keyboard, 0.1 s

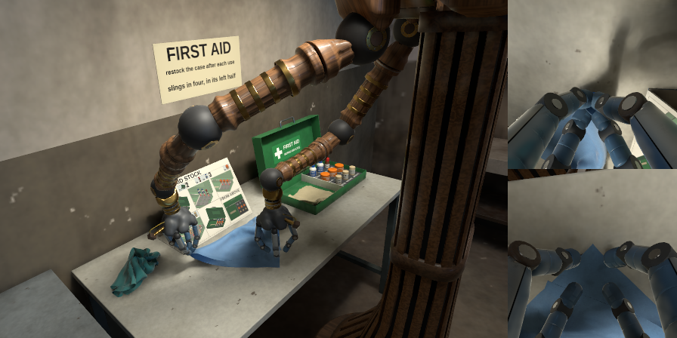R 46 795 1079, 4 100 -4, -100 4 6, 44, tips 0 -32 179, 32 0 178, 0 32 179, -32 0 179. L -286 784 1082, 18 98 7, -98 18 -5, 0, tips 0 9 180, 11 1 181, 0 -10 179, -10 -1 178. Base. Camera 1678, -2 40 92, 100 5 0

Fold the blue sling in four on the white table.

R> f10
